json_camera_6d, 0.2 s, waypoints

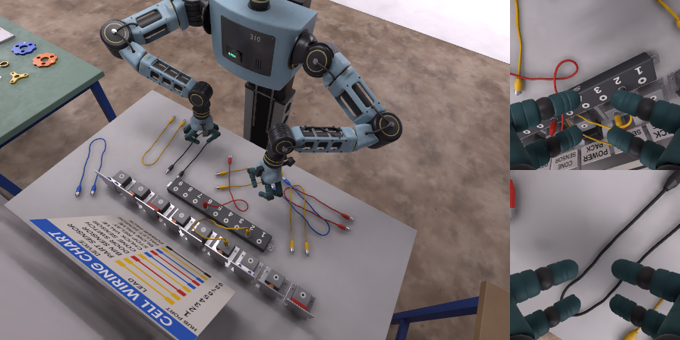R -209 -115 1087, -12 63 77, -95 14 -27, 25, tips 19 -21 109, 19 21 109, -19 21 109, -19 -21 109. L 21 71 890, -23 70 68, 50 68 -53, 23, tips 19 20 108, 19 -19 108, -19 -19 108, -19 19 108. Base. Camera 930, 6 -54 -84
{"right": {"position": [-0.209, -0.115, 1.087], "rotation": [0.275, 0.763, -0.585, -0.954, 0.140, -0.266], "gripper": 0.025, "thumb": [0.019, -0.021, 0.109], "index": [0.019, 0.021, 0.109], "middle": [-0.019, 0.021, 0.109], "ring": [-0.019, -0.021, 0.109]}, "left": {"position": [0.021, 0.071, 0.890], "rotation": [0.833, -0.214, 0.510, 0.501, 0.682, -0.533], "gripper": 0.023, "thumb": [0.019, 0.020, 0.108], "index": [0.019, -0.019, 0.108], "middle": [-0.019, -0.019, 0.108], "ring": [-0.019, 0.019, 0.108]}, "base": [0.000, 0.000, 0.000]}

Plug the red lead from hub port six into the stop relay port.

{"right": {"position": [-0.101, -0.056, 1.084], "rotation": [0.023, 0.840, -0.542, -0.998, -0.015, -0.066], "gripper": 0.025, "thumb": [0.019, -0.021, 0.109], "index": [0.019, 0.020, 0.109], "middle": [-0.019, 0.020, 0.109], "ring": [-0.019, -0.020, 0.109]}, "left": {"position": [0.045, 0.058, 0.888], "rotation": [0.533, -0.695, 0.483, 0.844, 0.479, -0.241], "gripper": 0.026, "thumb": [0.019, 0.021, 0.108], "index": [0.019, -0.021, 0.109], "middle": [-0.019, -0.021, 0.109], "ring": [-0.019, 0.021, 0.109]}, "base": [0.000, 0.001, 0.001]}
